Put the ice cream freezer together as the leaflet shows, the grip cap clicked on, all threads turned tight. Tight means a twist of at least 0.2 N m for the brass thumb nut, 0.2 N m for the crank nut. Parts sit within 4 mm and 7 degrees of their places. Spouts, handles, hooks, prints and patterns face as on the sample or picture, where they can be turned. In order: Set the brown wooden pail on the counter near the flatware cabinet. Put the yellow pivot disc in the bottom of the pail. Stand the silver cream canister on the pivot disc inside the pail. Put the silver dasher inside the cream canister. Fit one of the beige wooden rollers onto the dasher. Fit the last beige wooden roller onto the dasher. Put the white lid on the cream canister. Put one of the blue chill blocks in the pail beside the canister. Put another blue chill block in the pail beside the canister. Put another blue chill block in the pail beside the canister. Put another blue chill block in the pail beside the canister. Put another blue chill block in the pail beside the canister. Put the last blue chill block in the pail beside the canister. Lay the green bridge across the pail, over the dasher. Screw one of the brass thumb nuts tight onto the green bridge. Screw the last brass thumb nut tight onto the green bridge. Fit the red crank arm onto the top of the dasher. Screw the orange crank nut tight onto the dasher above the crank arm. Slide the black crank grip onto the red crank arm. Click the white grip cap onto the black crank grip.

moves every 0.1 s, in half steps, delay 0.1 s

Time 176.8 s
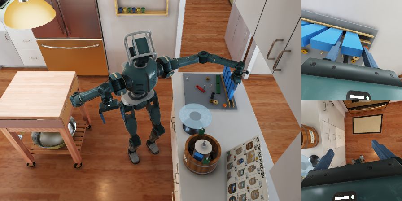C547 R444787473521591463403515481110e378784514 L674839602500600499497499400061e609789639

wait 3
L500500500500500500493
hold
hold
L500484500
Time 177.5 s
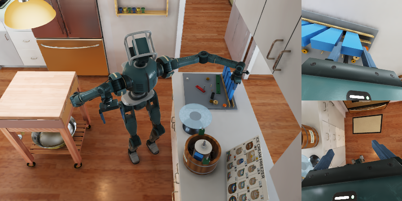C547 R444787473521591464403515481110e378784514 L674839602500600499497499400054e609789639

L497462496500502500500
L492432485498506499500
L483406473500512500500
L472400460500518500500e496458477
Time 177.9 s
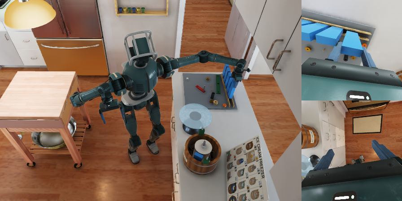C547 R444786473521591463403515481110e378784514 L673828600500600499494499400054e609786638

L466404450501524498500e495456477
L463410443500528500500e494458469
L460414440500528500500e492458461
L460418440500528500500e490458456
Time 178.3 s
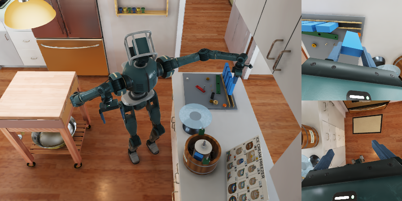C547 R444786473521591463403515481110e378784514 L666808589500600500475499403054e608778632

L464422441500526500500e488460455
L472442455500520500500
L481466472500514500500
L492484486
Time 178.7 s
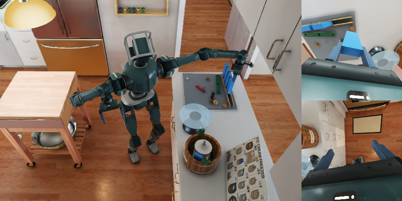C547 R444787473521591464403515481110e378784514 L659794579500600500459500409054e605769623

L497494496500502500500
hold
hold
B502499497
B508495487
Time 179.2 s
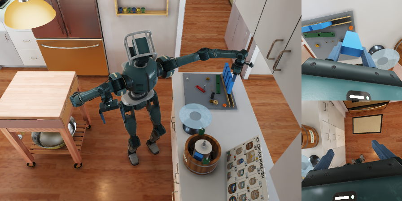C547 R444787473521591464403515481110e378784514 L658793578500600500457500410054e605768622

B517489472
B526482457
B533477445
B538473436
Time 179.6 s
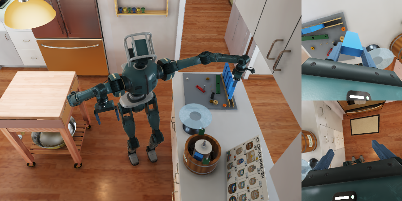C547 R434786469518591462402514488110e371784514 L655793557500600499451499413054e605769605

B541470430
B542469426
B542469426
B540470430
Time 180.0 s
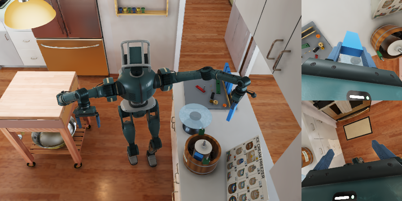C547 R404786459510591459401515508110e352784517 L639793501500600500434500425054e600768558

B537473437
B532478446
B524484460
B516489473
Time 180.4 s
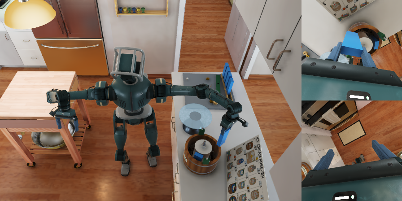C547 R374787456502591458405515527110e334784523 L612793452500600500421500439054e585768516

B507495487
hold
hold
hold
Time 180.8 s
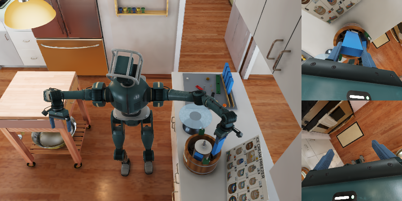C547 R366787456500591458406515531110e330784526 L604793440500600500418500443054e580768505

hold
hold
hold
hold
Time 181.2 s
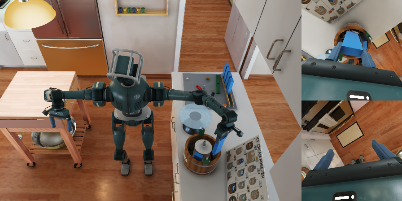C547 R366787456500591458406515531110e330784525 L604793441500600500418500443054e581769506

L496492498500502500500
L489486496500504500500
L474494488500510500500
L463506484500516500500
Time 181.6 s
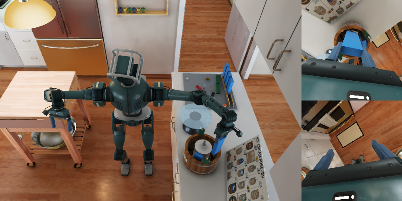C547 R366787456500591458406515531110e330784525 L603792440500600500417500445054e580768505

L469514485499514502500
L481512492499508502500
L492506498
hold
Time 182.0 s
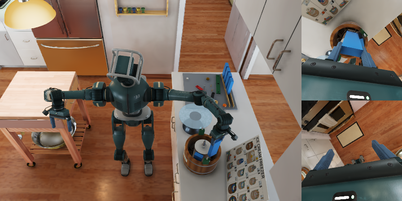C547 R366787456500591458406515531110e330784525 L598795438499600500412499452054e580769505

hold
L500498500
L500502500
L500514500
L500532500
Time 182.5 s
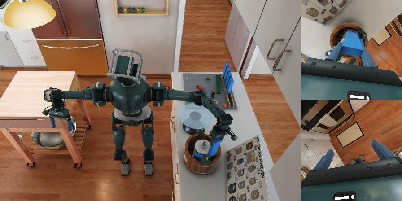C547 R366787457500591458406515531110e330784525 L597795438499600500412499452054e581769505

L500558500
L500582500
L500592500502500501500e522534519
L499592502e518530517
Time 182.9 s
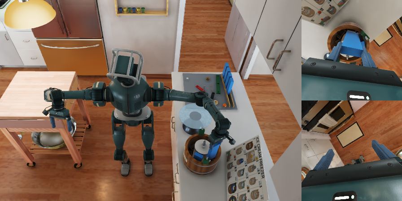C547 R366787457500591458406515531110e330784525 L597807437500600499412499452054e585775508

L499574502
L499550502
L499532502
L500522500
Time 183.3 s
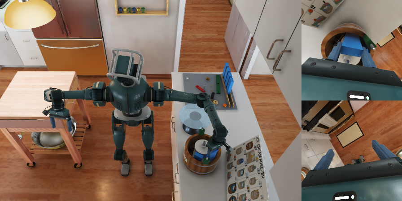C547 R366787457500591458406515531110e330784525 L597824437499600500412499452054e588781511

L500520500
L500526500
L499540502
L499546502
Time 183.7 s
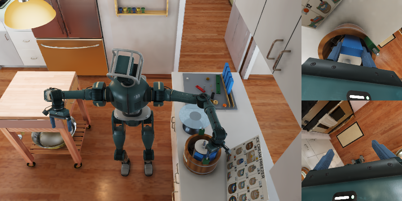C547 R366787457500591458406515531110e330784525 L597829437499600500412499452054e589783511

L500538500
L498522499
hold
L500502500
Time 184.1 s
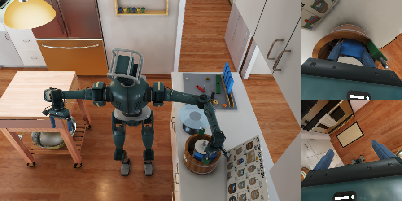C547 R366787456500591458406515531110e330784525 L597838437499600500412499452054e589786512

hold
hold
L500504500500500500510
hold
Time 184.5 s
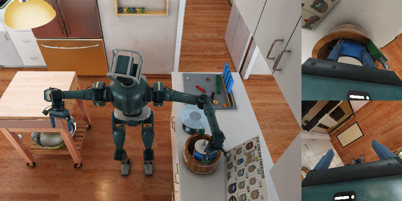C547 R366787457500591458406515531110e330784525 L597838437499600500412499452054e589786512

hold
hold
hold
hold
L500486500
